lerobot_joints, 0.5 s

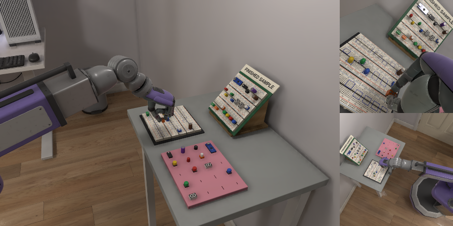R joints -33 100 74 -11 -64 18, 615 340 872, 1 0 -100, 96 27 1, 0, tips 15 40 122, 16 61 122, 6 34 78, -8 31 72, -17 31 64. Torso joints 480. Camera 597 -387 1379, 5 83 -56, 100 -7 -1
{"j1.pos": -32.6, "j2.pos": 99.6, "j3.pos": 73.6, "j4.pos": -11.3, "j5.pos": -63.8, "j6.pos": 18.4, "grip.pos": 0, "thumb_x.pos": 15.3, "thumb_y.pos": 39.8, "thumb_z.pos": 121.7, "index_x.pos": 16.0, "index_y.pos": 60.6, "index_z.pos": 121.6, "middle_x.pos": 6.5, "middle_y.pos": 33.7, "middle_z.pos": 78.1, "ring_x.pos": -8.2, "ring_y.pos": 30.5, "ring_z.pos": 71.9, "little_x.pos": -17.2, "little_y.pos": 30.6, "little_z.pos": 64.1, "t1.pos": 480.0}

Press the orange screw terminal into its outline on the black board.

{"j1.pos": -40.8, "j2.pos": 99.0, "j3.pos": 83.0, "j4.pos": -16.4, "j5.pos": -65.8, "j6.pos": 27.7, "grip.pos": 0, "thumb_x.pos": 15.4, "thumb_y.pos": 43.7, "thumb_z.pos": 120.4, "index_x.pos": 16.3, "index_y.pos": 56.5, "index_z.pos": 120.8, "middle_x.pos": 6.5, "middle_y.pos": 33.6, "middle_z.pos": 79.0, "ring_x.pos": -8.4, "ring_y.pos": 30.6, "ring_z.pos": 70.6, "little_x.pos": -16.3, "little_y.pos": 30.8, "little_z.pos": 64.9, "t1.pos": 480.0}
